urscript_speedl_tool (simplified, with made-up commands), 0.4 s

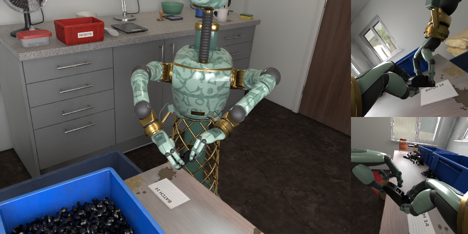R 50 625 872, 59 80 10, 13 2 -99, 11, tips 13 26 105, 18 49 105, 3 50 105. L 93 605 869, -47 85 -23, 47 46 76, 8, tips 14 -25 105, 13 -54 105, 5 -37 55. Camera 1474, 3 47 88, 100 -6 0

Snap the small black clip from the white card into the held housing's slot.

right: speedl(in_tool([0.026, 0.005, 0.017, 0.06, 0.00, -0.06]), a=5)
right: rq_move(255)
right: set_thumb([0.000, 0.000, 0.000])
right: set_index([0.000, 0.000, 0.000])
right: set_middle([0.000, 0.000, 0.000])
left: speedl(in_tool([-0.006, 0.017, -0.043, -0.19, -0.14, 0.67]), a=5)
left: rq_move(255)
left: set_thumb([0.000, 0.000, 0.000])
left: set_index([0.000, 0.000, 0.000])
left: set_middle([0.000, 0.000, 0.000])
